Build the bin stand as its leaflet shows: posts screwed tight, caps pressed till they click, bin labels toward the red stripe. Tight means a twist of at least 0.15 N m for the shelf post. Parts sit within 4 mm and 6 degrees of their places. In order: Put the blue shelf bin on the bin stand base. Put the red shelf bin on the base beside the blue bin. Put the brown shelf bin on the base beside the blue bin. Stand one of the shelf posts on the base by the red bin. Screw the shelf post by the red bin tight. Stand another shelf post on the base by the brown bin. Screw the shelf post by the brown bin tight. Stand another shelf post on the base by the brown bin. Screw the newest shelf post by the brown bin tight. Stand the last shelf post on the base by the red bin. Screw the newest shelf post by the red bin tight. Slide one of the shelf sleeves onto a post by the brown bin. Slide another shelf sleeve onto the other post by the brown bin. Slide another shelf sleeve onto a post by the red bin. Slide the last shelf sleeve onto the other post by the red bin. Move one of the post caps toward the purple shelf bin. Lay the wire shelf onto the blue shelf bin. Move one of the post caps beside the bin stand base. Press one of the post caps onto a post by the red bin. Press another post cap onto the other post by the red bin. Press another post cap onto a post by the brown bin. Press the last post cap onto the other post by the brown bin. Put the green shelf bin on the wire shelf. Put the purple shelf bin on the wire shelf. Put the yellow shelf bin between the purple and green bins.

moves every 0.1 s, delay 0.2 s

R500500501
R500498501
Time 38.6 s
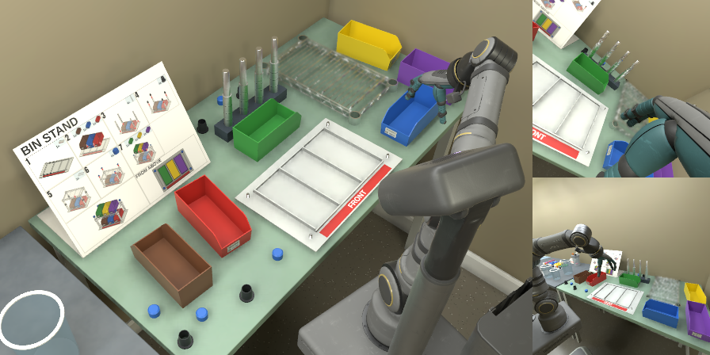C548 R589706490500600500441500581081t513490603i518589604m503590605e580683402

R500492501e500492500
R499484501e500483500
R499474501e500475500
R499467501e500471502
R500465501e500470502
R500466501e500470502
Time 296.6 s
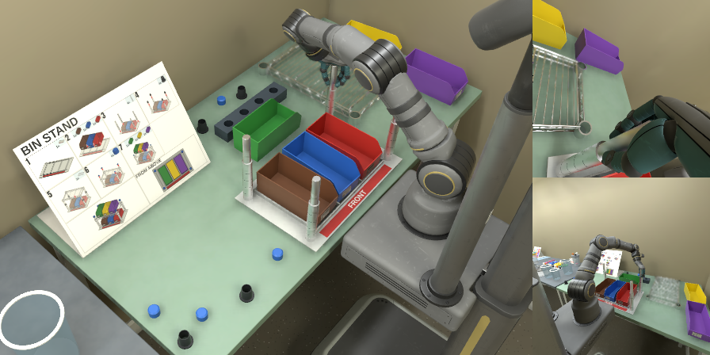C548 R546742557500600501600500500012t512525604i517550605m503548605e557677487

R500499499499519500500
Rt501509498i500495498m500497498
hold
hold
R500499500t500510497i499494498
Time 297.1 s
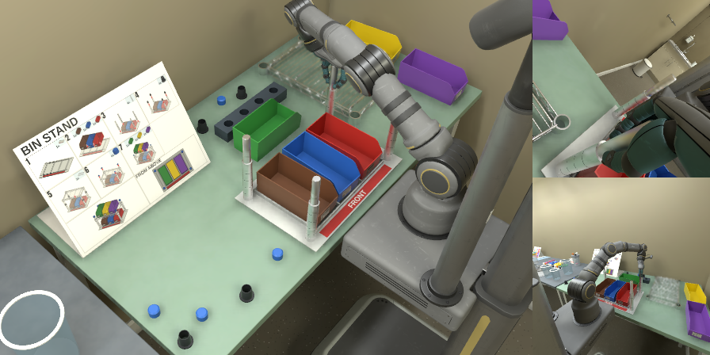C548 R546742557500600500586500449012t512525604i518550605m503548605e556687497

Rt501511497i499493498m501496499
Rt501513496i499492497m501495498
R500499500500497500500t500506499i500496499m500498499
R500500500500491500500t500499500i501500500m499500500
R500500500500482500500i500501500m499501500
R500500500500471500500t500498500i500502500m500502500
R500500500500458500500t500498500i500502500m500503500
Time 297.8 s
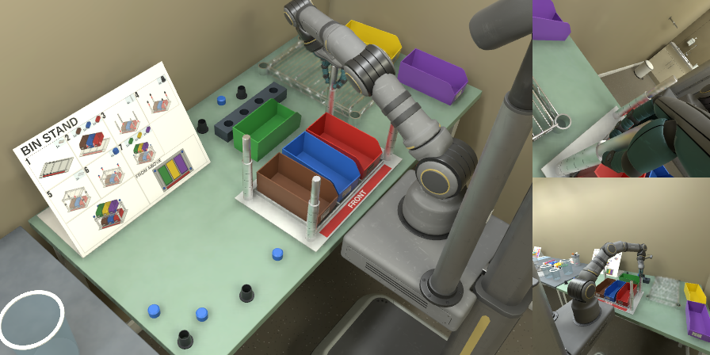C548 R546742557500600500588500453014t513524604i518551605m503549606e556687497

R500499500500445500500t500497500i500503500m500503500
R500499500500436500500t500496500i500505500m500507500
R500499500500430499500t500498500
R500499500501427499500m501505500
R499500500501426499500
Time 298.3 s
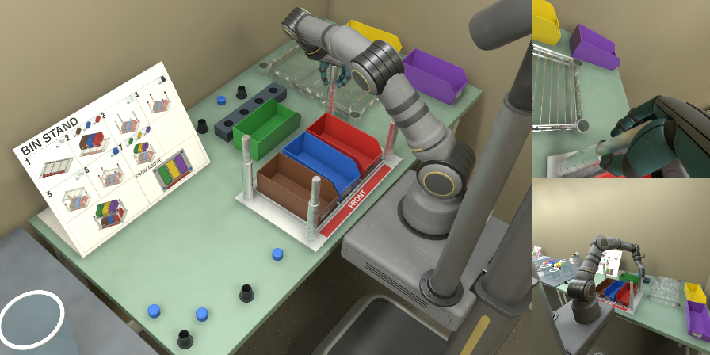C548 R546742557499600500599501514022t512520604i518556605m503555605e557677486

R499500500500426500500
R499501499500426500500
R499500499500428500500
R499500499500432500500
R499500499500437501500
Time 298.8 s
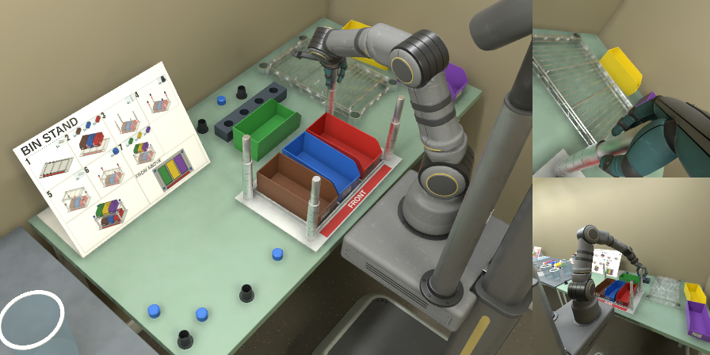C548 R546742557500600500544500590025t512520604i518558605m504558606e573662474

R500499500500445501500
R501498502501452501500e525497504
R502497503502458501500
R502498503501459501500
R501498502501456501500e516502517
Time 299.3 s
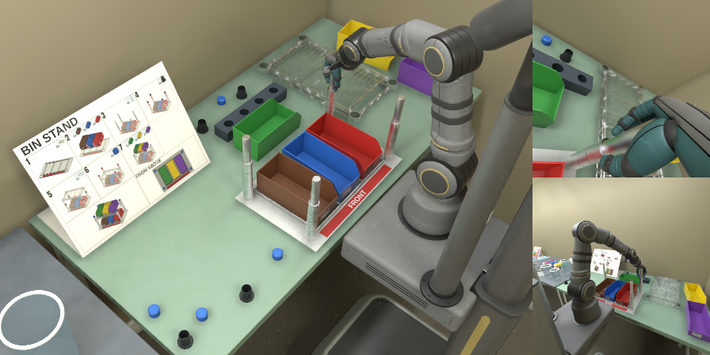C548 R546743556501600499467501594025t512520604i518558605m504558606e587657472

R499498502500453501500
R498498502500447502500
R498498502500439502500
R498498501500432502500e514519547
R499498501500428502500
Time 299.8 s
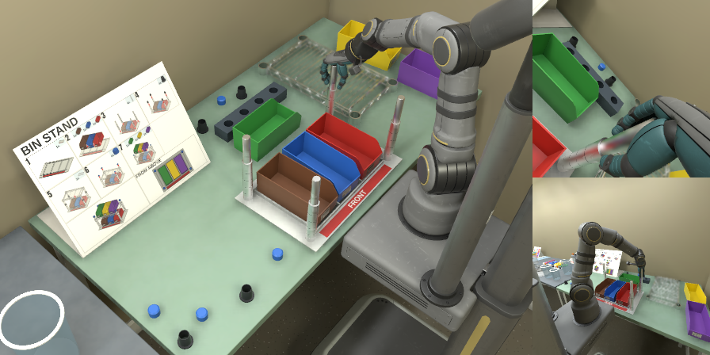C548 R546742556502600500418502558025t512520604i518558605m504558606e593658478

R500499501499427502500
R502499501499427501500
R502500501499427500500
R502501501499427500500
R502501500499427500500
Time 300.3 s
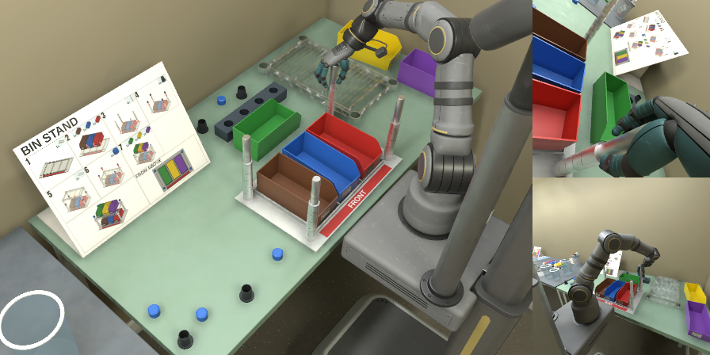C548 R546742557500600501406500467025t512520604i518558605m504558606e596668497

R502501500499427499500
R502501500499439499500
R501500500499460499500
hold
R500500500500493499500
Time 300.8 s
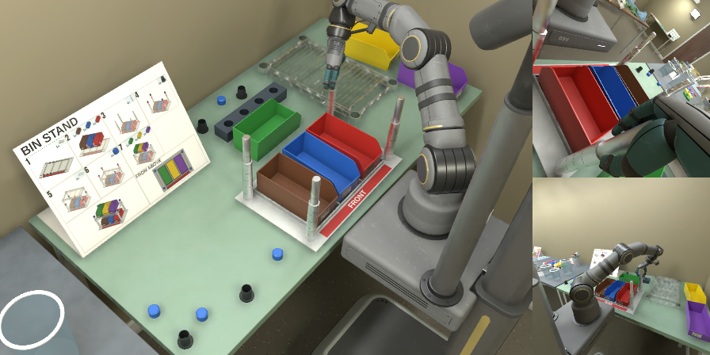C548 R546742557499600500471500404025t512520604i518558605m504558606e588685513

hold
hold
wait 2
Rt500503500i500497500m500497500
Rt500506500i500495500m500494500
Ri500495500
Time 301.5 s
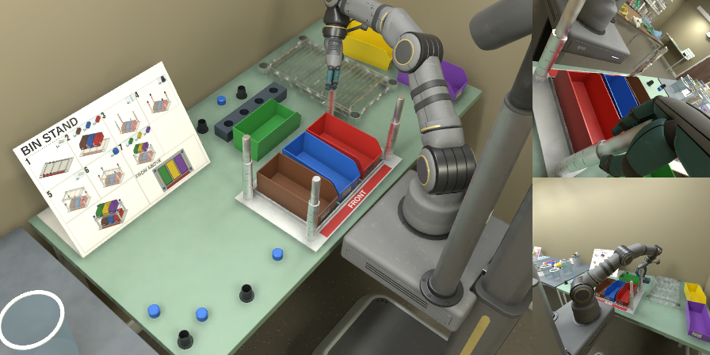C548 R546742557500600500481500402025t512520604i518558605m504558606e585688515

Rt500505500i500494500m500494500
Rt501500500i500494500m500494500
Rt500499500i500498500m500494500
Rt500502499i499498499m500498499
Rt500508498i499495498
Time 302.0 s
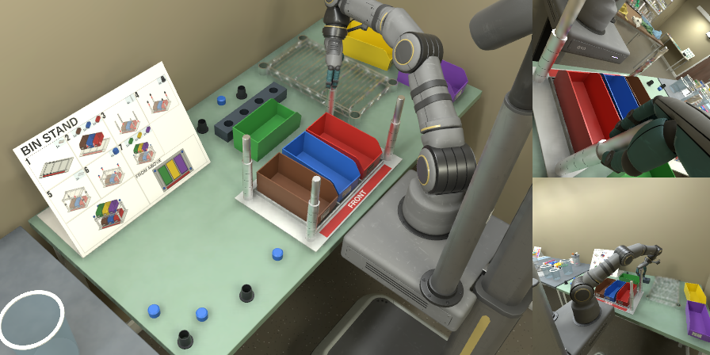C548 R546742557500600500481500402015t513524605i518552606m504550606e585688515

Rt501513497i499492498m500498498
hold
R500499500500503500500
R500499500500521500500i500492497m500496498
R500499499500543500500
R500499499500560500500
R500499500500569500500t502512497i499492497
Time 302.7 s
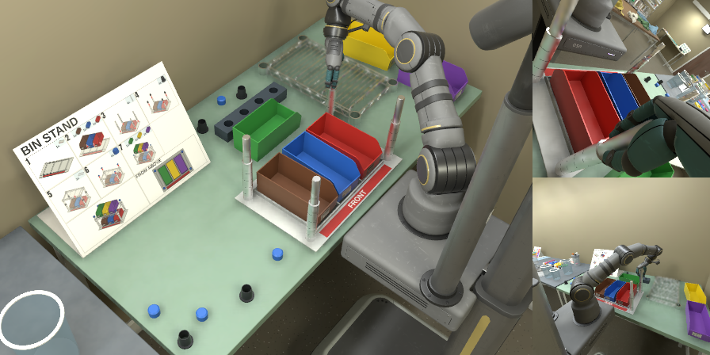C548 R546742557500600500472500404012t512525605i518551606m503550605e585688514

R500499500500572500500t502514496i499491497
R500499500500573501500
R500499500500573501500
R501499500500573501500t503515496
R501499501500573500500
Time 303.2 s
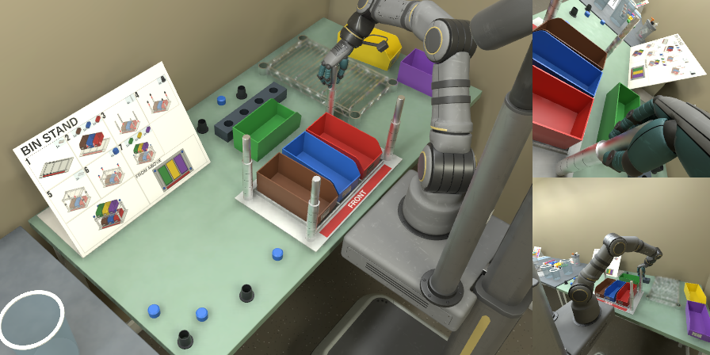C548 R546742557501600500407501464012t511525605i519550605m503549605e596672502

R501499501500572500500
R501499501501566500500
R501499500501560500500
R501499500501554500500t504513495i498490496m501495498
R501499500501549500500
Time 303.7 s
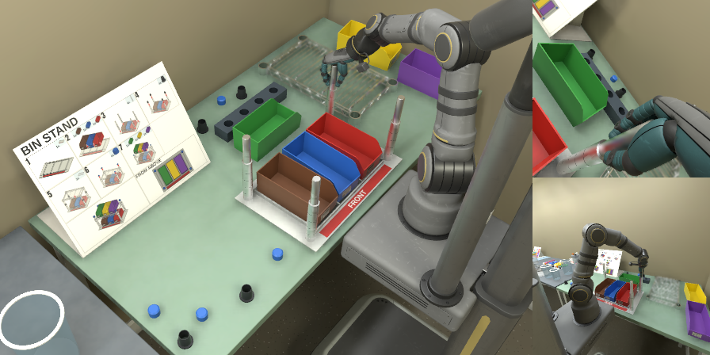C548 R546742557501600499416501555012t511526605i519551606m503550605e595660482

R500499500501544501500e485497482
R499499500501541501500
R499499500501543500500
R500499500501549499500e476503494
R500499501501555498500
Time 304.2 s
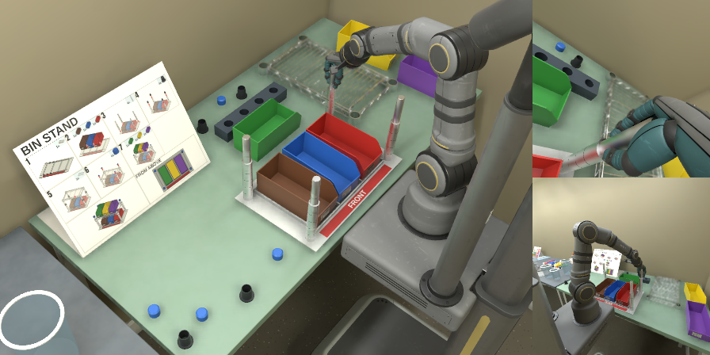C548 R546742557499600499465501594012t513527604i518552606m504551605e590657473

R500498501502562498500
R501498501502567498500t502511497m500494498
R501498501502571498500
R501498501501572498500
R500498500501572498500t500513496m500497499
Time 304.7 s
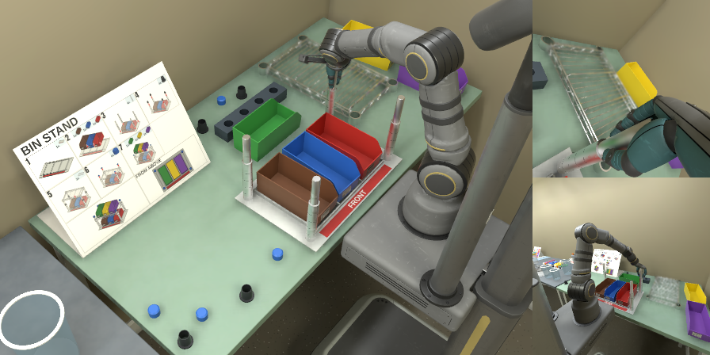C548 R546742557498600499541502591012t514526604i518552606m504549605e579660473

R500498499500572498500
R500499499500572499500
R500499499500572499500
R500499499500572500500
R500499499500567500500
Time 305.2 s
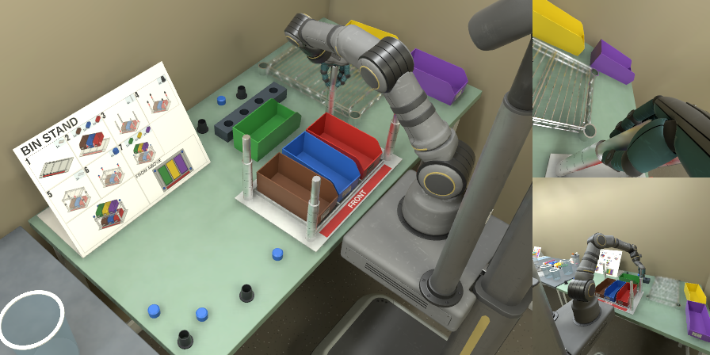C548 R546742557500600501599500517012t513525604i517551605m503549605e560672482

R500498499499548500500
hold
hold
hold
R501499500500501500500
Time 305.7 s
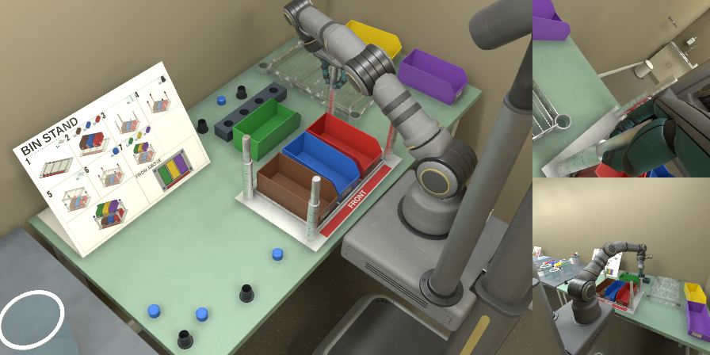C548 R546742557500600500586500450012t512525604i517551605m503549605e556687497

hold
hold
R501499500500494500500t501510497i500493498m500498499
R501499500500487500500t500503500i500498500m500499500
R500499500500476500500t500499500i500501500m500501500
R500499500500465500500t500499500i500501500m500502500
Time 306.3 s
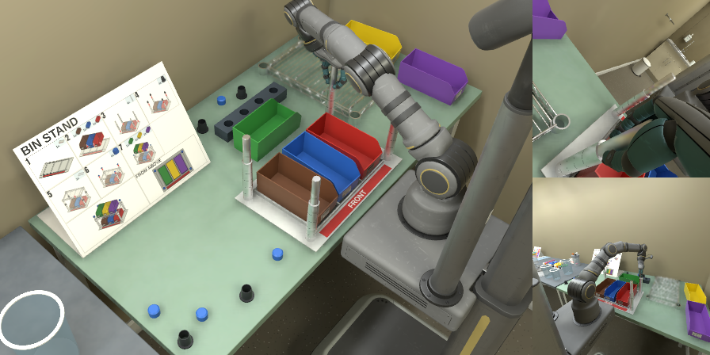C548 R546742557500600500586500449012t512525604i517551605m503549605e556687498

R500500500500451500500t500498500i500502500m500503500
R500500500500439500500t500498500i500503500m500503500
R500499500500432500500t500495500i500506500m500507500
R500499500500428499500
R500499500500427499500t500498500m500505500
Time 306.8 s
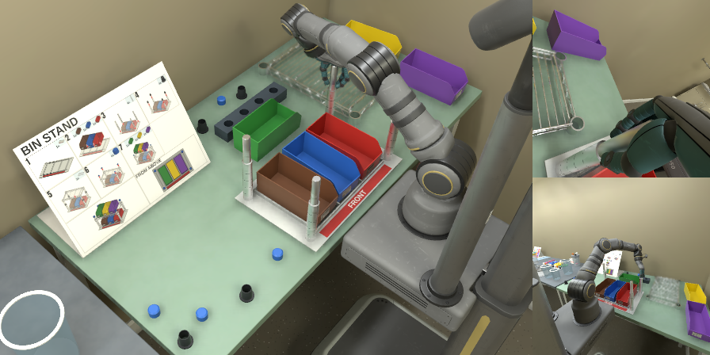C548 R546742557500600500600500495017t513523605i518553606m503552605e557678488

R499500499500426499500t500501500
R499500499500426500500
R499500499500427500500
R499500499500430500500
R499501499500434501500
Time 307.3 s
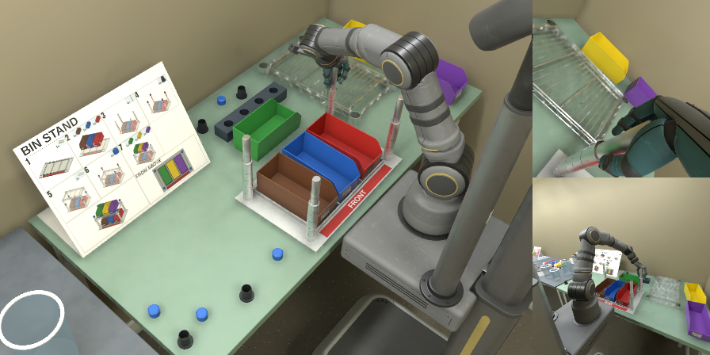C548 R547742557501600500561500579026t513520605i518559606m503558605e571663474

R499500499500441501500
R500499501501449501500
R501498502501455501500e522498506
R501498503501459500500
R501498503500458500500
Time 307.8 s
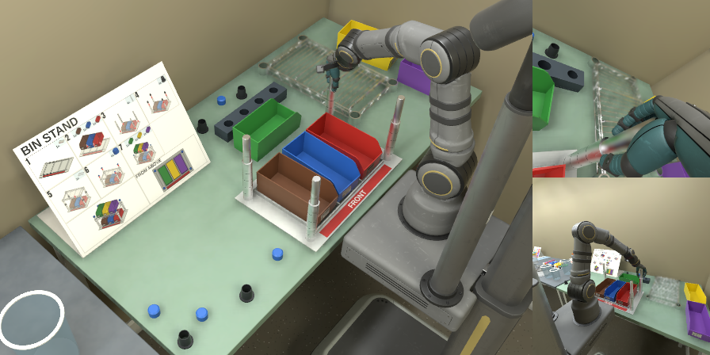C548 R546743556501600499479502598025t513521605i518559606m503558605e586658471

R500498502500455501500e517503520
R499498502500451502500
R499497502500444503500
R498497502500437503500
R498498501499431503500
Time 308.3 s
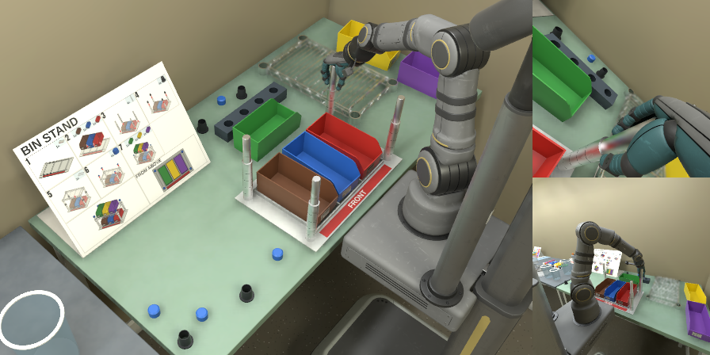C548 R547743556503600499429502570025t513521605i518559606m503558605e592658477

R499498501499428502500
R500499501499427501500
R501499501499427501500
R501500500499427500500
R502501500499427500500
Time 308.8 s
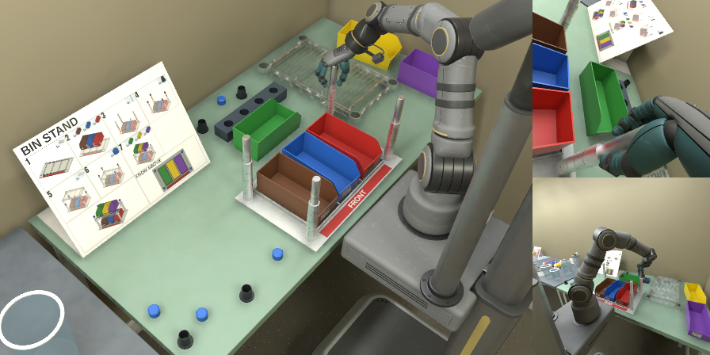C548 R546742556501600501401501488025t513521605i518559606m503558605e596666494

R502501500499427499500
R502501501499430499500
R501500501499447499500
hold
hold
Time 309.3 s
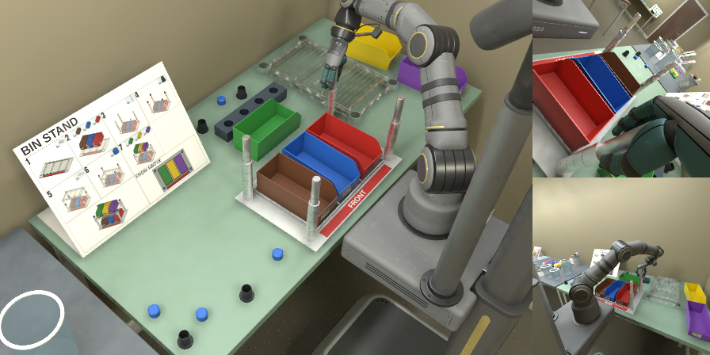C548 R546742557500600501455501411025t513521605i518559606m503558605e589683512

R500500499
hold
hold
hold
hold
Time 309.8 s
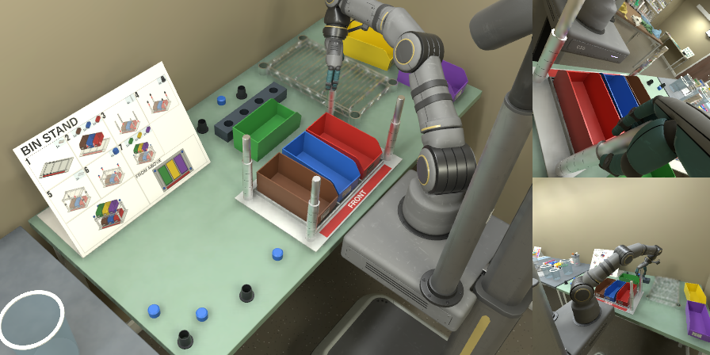C548 R546742557500600500480500402025t513521605i518559606m503558605e585688514

Rt500506500i500493500m500495500
hold
Rt500506500i500493500m500495500
Rt500501500i500493500m500494500
Ri500493500m500495500
R500500500500499500500t500500499i500498499m500494500
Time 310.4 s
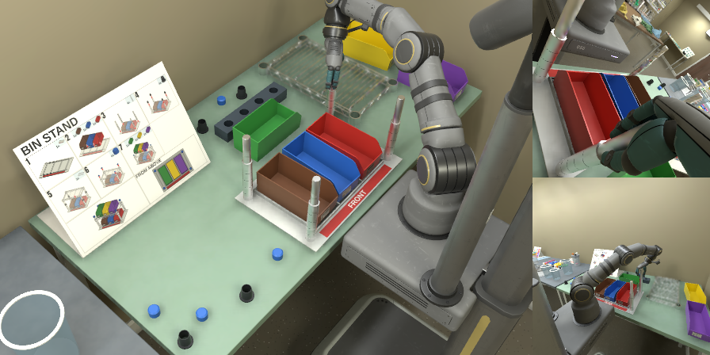C548 R546742557500600500480500402016t513524605i518552606m503553605e585688514

Rm500494499
Rt500507498i500493498m500499499
Rt501512497i499489497m500498498
Rt501516496i499487496m501497498
R500500501500510500500t501512497i499489496
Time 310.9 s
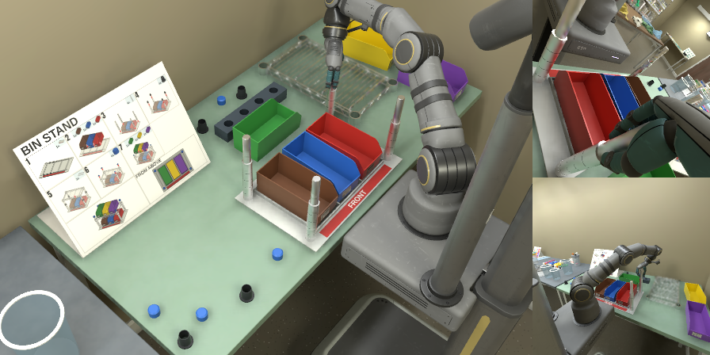C548 R546742556500600500481500402013t513524605i518550606m503549606e585688514

R499500501500530500500
R499499501500550500500
R499499501500564500500t501513496i499489496m500495498
R499499501500570501500t502515496i498488496
R500499501500573501500i498487496
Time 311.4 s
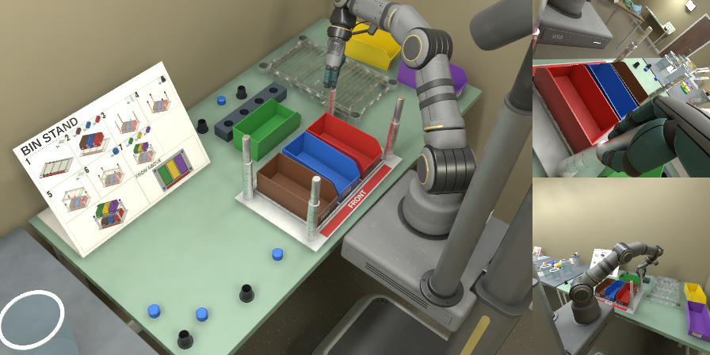C548 R546742556501600501452501412012t512525605i519549606m504549605e588684513

R500499501500574501500
R501500501500574500500t502516495
R501500502500573500500i499488495
R501500502500573500500
R502500502500570500500
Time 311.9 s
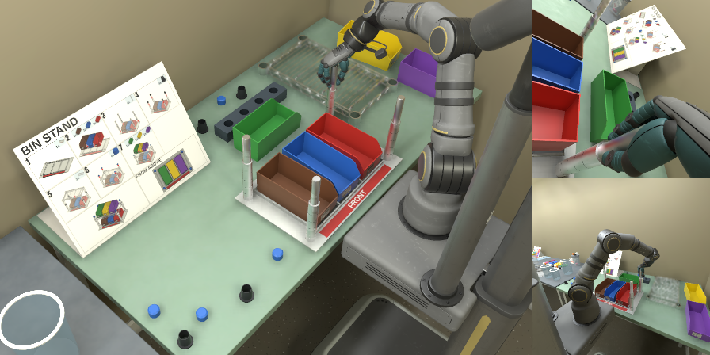C548 R546742556501600500400501490011t512524605i518548607m503549605e597667497

R502500501501564500500
R503500501501558500500
R502500500501552500500
R502500500501546500500t504514496i498487495m500493497e486496478
R501500500501542500500
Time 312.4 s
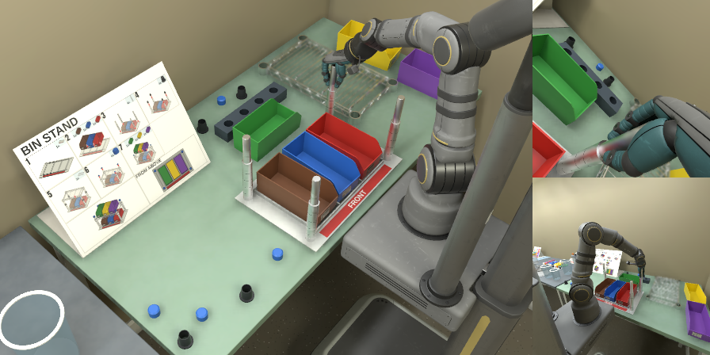C548 R546742557501600499430502571011t512526604i519549606m503550606e593658478

R500500500501541500500
R501500500501545500500e479501492
R501499501501551499500
R501499501501558498500
R502499501501565498500
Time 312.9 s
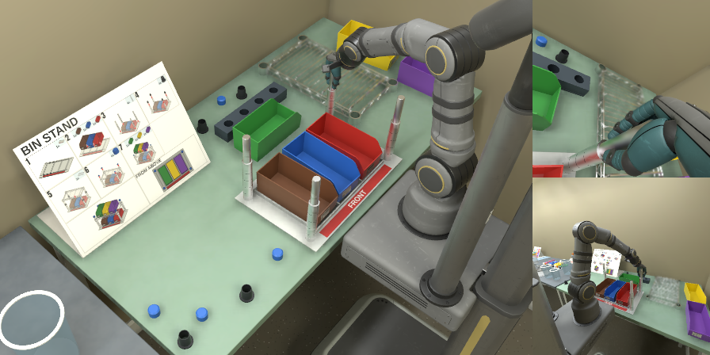C548 R546742557499600498481501598011t512527604i519550607m503550606e588658472

R502499501502569497500
R501499500501571497500
R501499500501572497500
R501499499500573498500
R500499499500573499500
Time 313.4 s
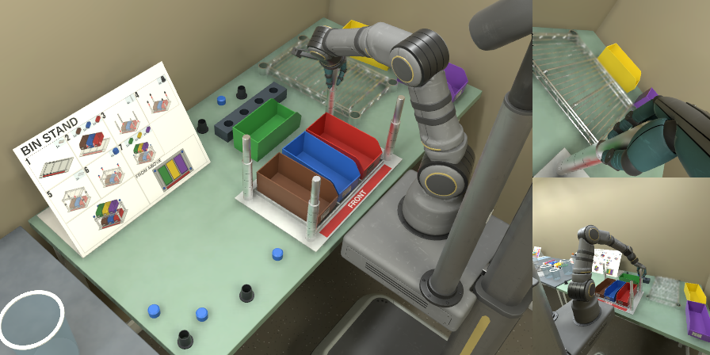C548 R546742557499600499563501577011t513525605i519549606m503548605e573662474

R500499499500572499500
R500499499500572499500
R500499499500571499500
R500499499499560500500
R500499499499539500500
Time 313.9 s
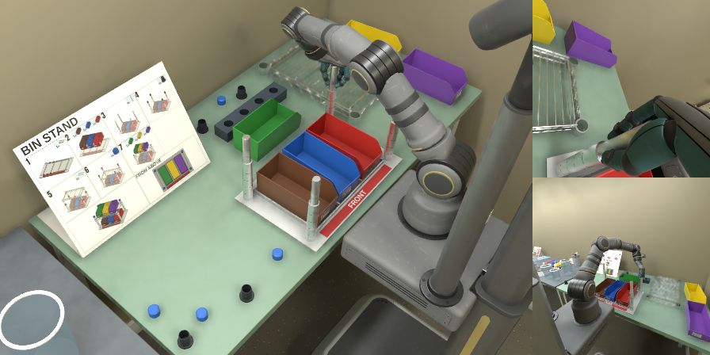C548 R546742557500600501599500490011t513525605i519549606m503548605e557677487

hold
Rt503511497i498489496m501497498
hold
Rt503512497i498488496
Rt502513496i498487495m501496498
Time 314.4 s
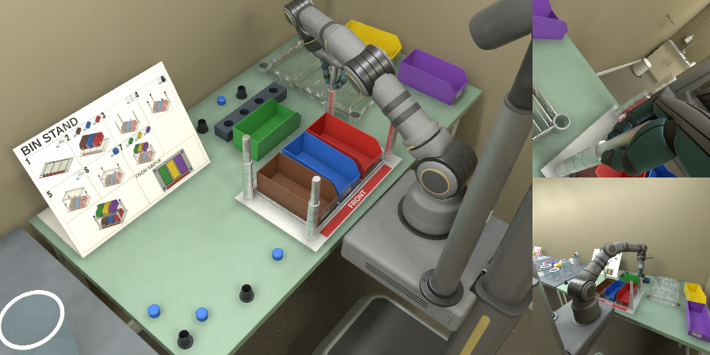C548 R546742557500600500586500449011t513525605i519549606m503548605e556687498

R500499500500497500500t501507498i499493498m500498499
R500500500500491500500t499500500i500500499m499500500
R500500500500482500500t500499500i500501500m500501500
R500500500500471500500t500498500i500502500m500502500
R500500500500459500500t500498500i500502500m500503500
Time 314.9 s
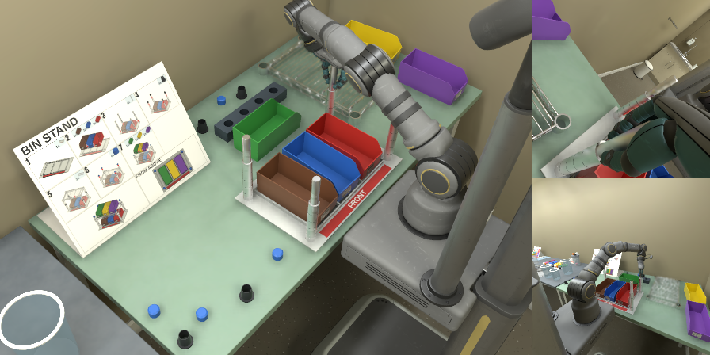C548 R546742557500600500588500453013t513524605i519550606m503549605e556687497

R500500500500447500500t500497500i500502500m500503500
R500499500500439500500t500493500i499511499m500509500
R500499500500434500500m500509500
R500499500500433500500t499497500i499508499m500508500
R499500500500432500500
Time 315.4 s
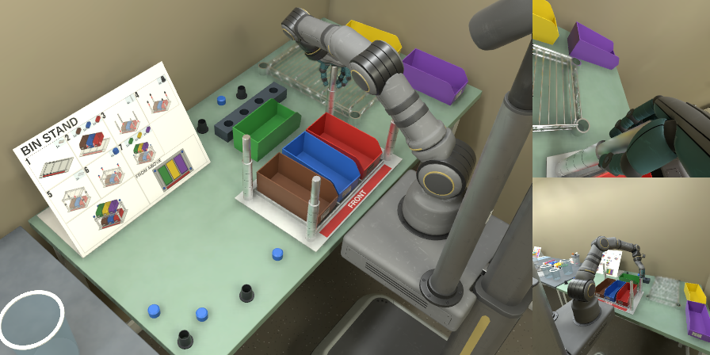C548 R546742557500600500599500511024t513519605i519556606m503555605e557677487

R499500500500432500500
R499500499500432500500
R499500499500432500500i500499500
R499500499500432500500
R499502500501443500500
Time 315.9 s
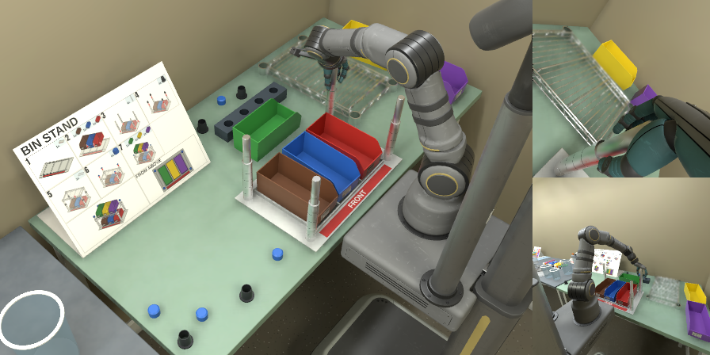C548 R546742557500600499552501585032t513517605i518562605m503561605e571663474

R500506502501463501500
R500509504
R499510505500493501500
R499508505500498500500
hold
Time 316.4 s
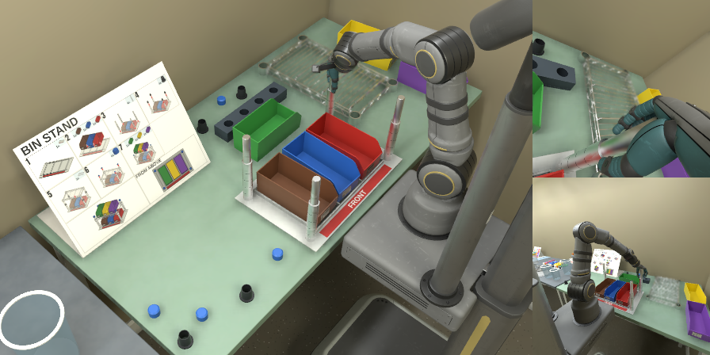C548 R546744557500600500495500600031t513517605i518561605m503561605e583658472

hold
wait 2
Rt500507500i500494500m500495500
hold
Rt500507500i500494500m500495500
Rt500501499i500494500m500495500
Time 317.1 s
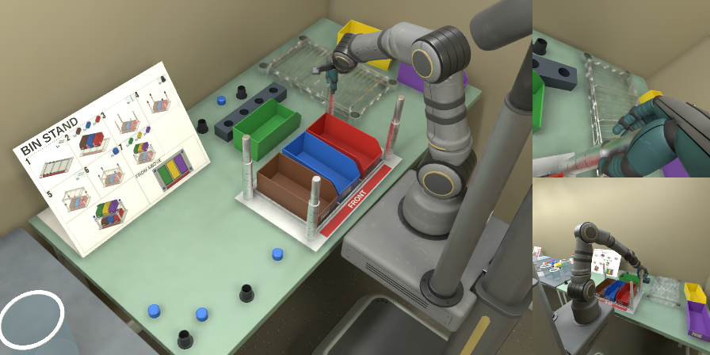C548 R546746558500600500494500600030t513518605i518560606m503561605e582659473

Ri500494500m500495500
Ri500494500m500495500
Ri500494500m500495500
Ri500494500m500495500
Ri500493500m500495500
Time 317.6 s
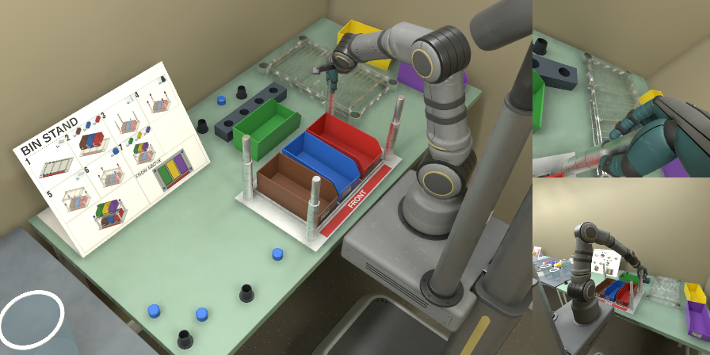C548 R546746558500600500494500600019t512520605i518550606m503552605e582659473

Rm500495500
Ri499498499m500495500
Rt500503500i499497499m500499500
Rt501513498i499491497m501497498
Rt502522494i499484494m501495496
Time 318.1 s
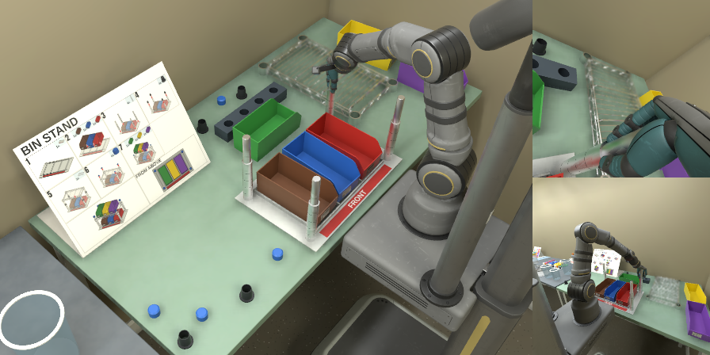C548 R546746558500600500494500600015t512519605i518546606m503546606e582659473

Rt503527491i498480491m501492495
Ri496482491
Rt503528490i494484492m501488494
Ri496483492
R502504500500503500500
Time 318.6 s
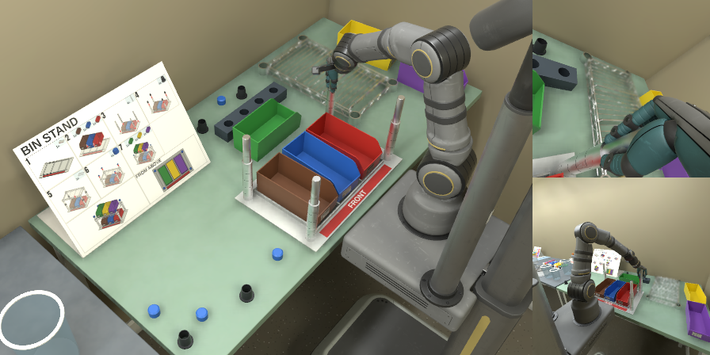C548 R546746558500600500494500600011t512521605i520543606m503547606e582659473

R502508500499506500500
R503510500499517500500
R504510500499533500500
R504510499499547499500i497481491m499488495
R505510499499555499500
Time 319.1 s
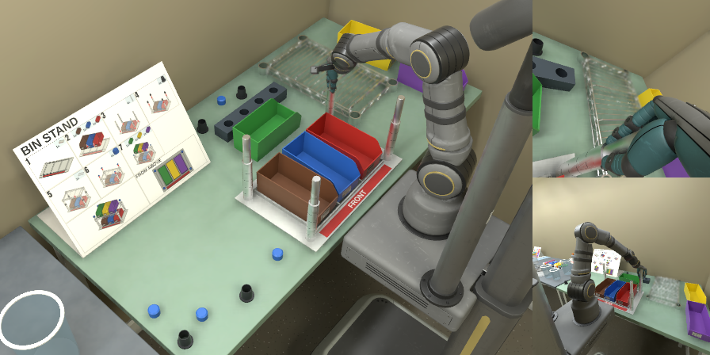C548 R545746558500600500499500600012t510521605i518543606m505548606e581659473

R505510498500557499500
R505509498500554499500
R504509497500551499500
R504509496499548499500
R503509496499547500500
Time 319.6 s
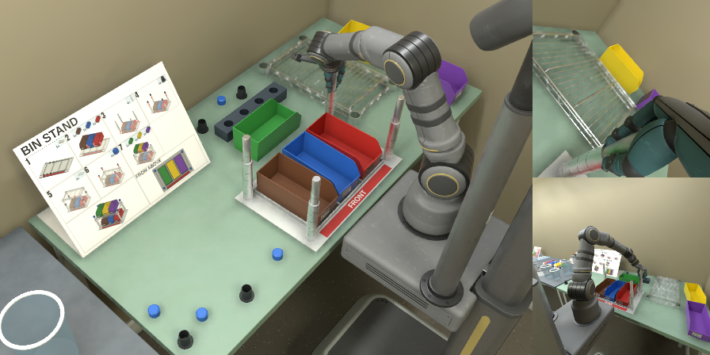C548 R546746559500600501560500580011t510520605i519541605m505547606e568664475

R503509495499547500500
R503509495499547500500
R502509494499547499500
R501509493499547499500
R500509493499547500500
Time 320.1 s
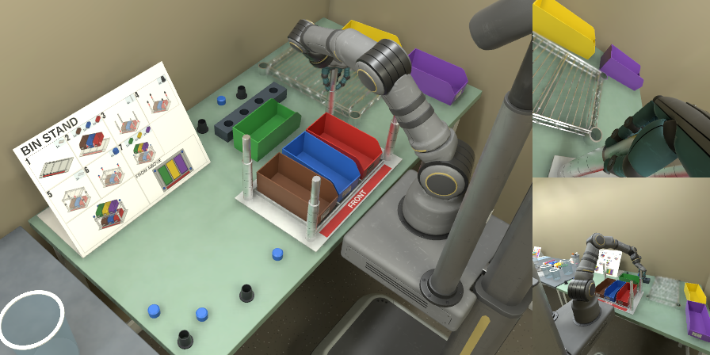C548 R547746558499600501595500530011t506520604i518539604m505547605e558673482

R499509492499547500500
R498509492499546500500
R498509492498539500500
R497509494498526500500
Rt515528492i498491495
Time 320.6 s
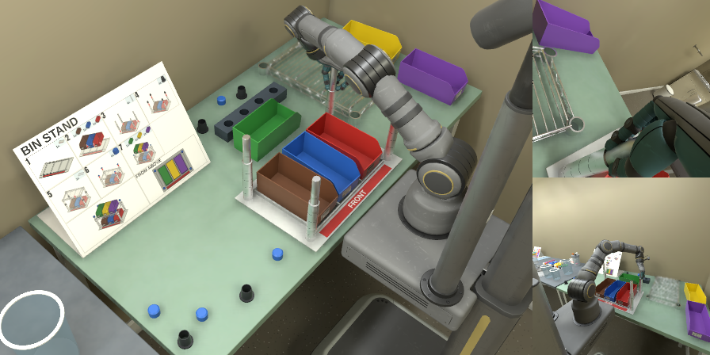C548 R548746558500600501595500469008t501521603i518535603m506547605e554684493

R496508495499506500500
R495508495
hold
hold
R498503498500500500500t509514498i499496498m499495499
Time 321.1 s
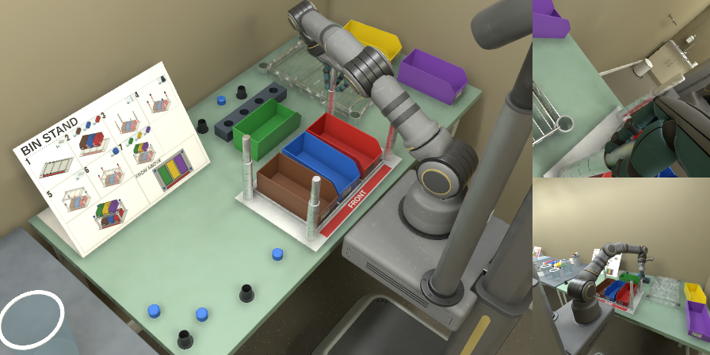C548 R549746557500600500586500449006t498521603i517533602m506546604e555688497

R500499500t500499500i500499500m500499500
R500498500i500501500m500501500
R500497500500498500500t501498500i500501501m500502500
R500493500500488499500t501498500i500502501m500503500
R500488499500477499500t501498500i500503501m501503500
R500485499500468499500t507495501i501515502m500509501
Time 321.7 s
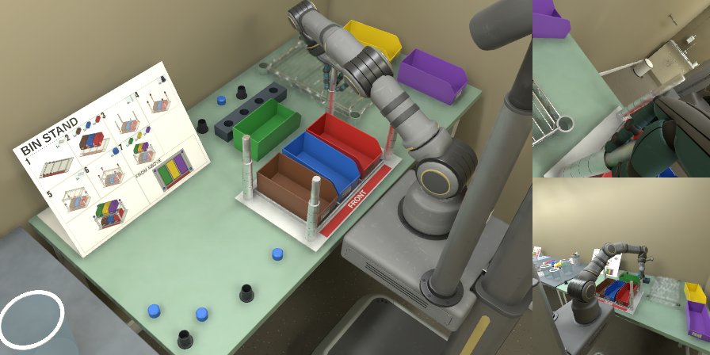C548 R549746558500600500586500450009t496519602i517534602m506547604e555688497

R499484499500465500500t512491501i500531500m499515501
R499487499500473500500t514493502i501533498m498513501
Rt509498501i499521499m498508500
Rt505502501i500505501
Rt502505500i500497502
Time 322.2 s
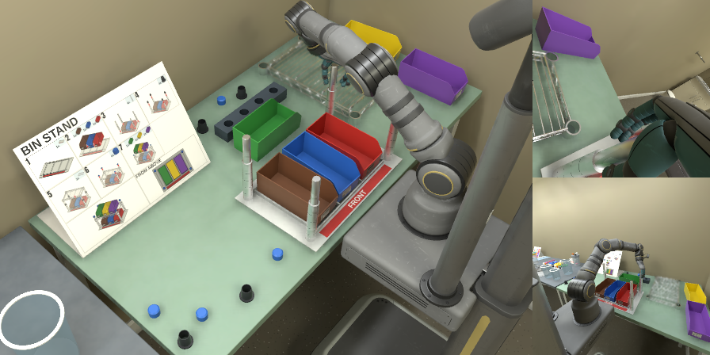C548 R549741557500600500599500483036t507511604i518559604m505561605e555680489

hold
Rt501503500
R501499500t501498500i500502500m500504500
R501491500
R501480500
